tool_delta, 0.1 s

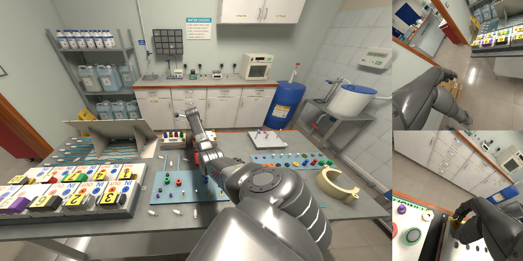R -15 566 734, 0 100 0, 19 0 98, 20, tips 14 29 124, 23 65 125, 6 64 124, -9 40 59, -22 41 53. L -549 155 -295, 0 100 0, 75 0 -67, 96, tips 15 12 123, 21 -106 124, 4 -106 125, -13 -107 122, -28 -104 102. Base. Head -48 38. Camera 641, 0 61 79, 100 0 0

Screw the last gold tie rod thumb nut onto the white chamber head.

R499500500500500442501t500500500i500499500m500499501r500500504l501500504 L500501500500500500500 B500500500
